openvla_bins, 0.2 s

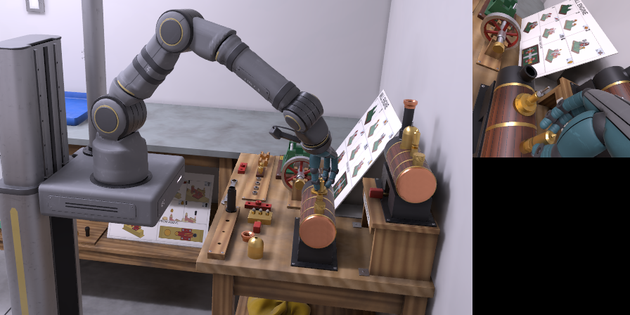R 193 60 1219, -4 94 33, 71 -21 67, 18, tips 13 24 104, 20 55 105, 6 55 105. Base. Camera 636, 4 -94 -34

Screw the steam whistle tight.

128 128 128 131 56 102 57 128 128 128 128 128 128 128 128 128 128 128 128
